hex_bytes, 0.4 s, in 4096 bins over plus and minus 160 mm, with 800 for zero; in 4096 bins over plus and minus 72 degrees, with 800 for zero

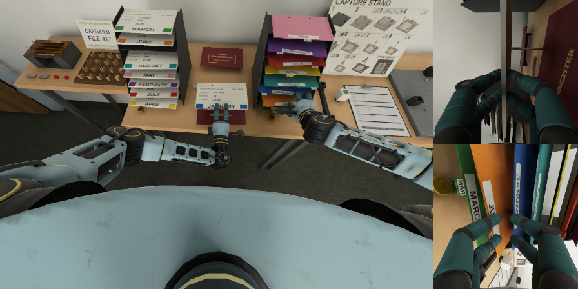R 319 506 405, 10 50 86, 6 -87 49, 12, tips 19 -14 131, 19 14 131, -19 14 131, -19 -14 131. L 18 522 388, 3 -9 100, 0 100 9, 0, tips 19 7 130, 19 -9 131, -19 -9 130, -19 7 129. Base. Head 4 67. Camera 615, 0 92 39, 100 0 0

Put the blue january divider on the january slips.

8048888D2800800800E408008008008008008008008008008008008008018D07F6770801801FFF800800800800800800800800800800800800800800800800800
